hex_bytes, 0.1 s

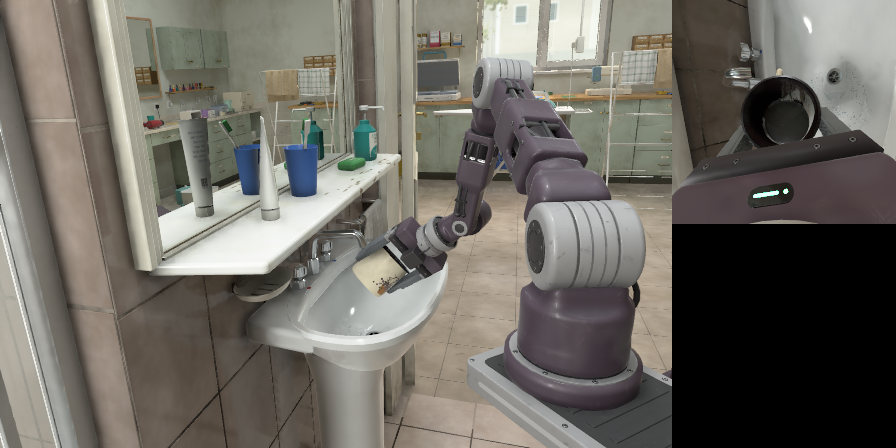R 66 414 1000, -65 59 49, 64 76 -7, 85. Camera 1294, -2 29 96, 100 5 0

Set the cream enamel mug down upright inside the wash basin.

85A87F82074E7D664D51E
